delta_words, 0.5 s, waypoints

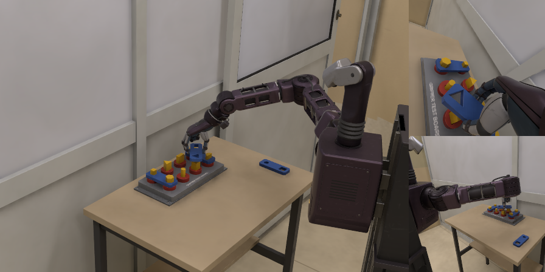R 16 945 1792, 1 100 -1, -100 1 0, 37, tips 13 14 104, 20 63 106, 6 63 105, -8 35 47, -18 35 43. Base. Camera 1051, 2 44 90, 100 -5 0

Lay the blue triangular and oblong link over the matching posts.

R left 67 down 5 away 8 tipaway 1 cw 33 close 15t501522494i499489498m499488497r500500500l500500500 B500500500
